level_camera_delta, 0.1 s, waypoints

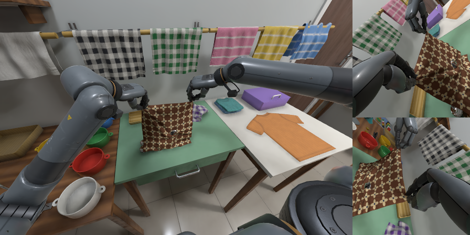R 80 286 477, -18 93 31, -94 -26 24, 0, tips 17 46 120, 24 57 124, 6 50 122, -14 43 56. L -144 282 402, -3 93 36, -63 26 -73, 0, tips 17 -44 122, 24 -57 124, 6 -55 123, -14 -43 57. Base. Head -17 40. Camera 1319, 0 64 77, 100 0 0

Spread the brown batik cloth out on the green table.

R501499531511501504500t503516492i499487495m500494497r500499501 L501500531510500503500t503480491i499512495m500509495r500501501 B500500500 E499500
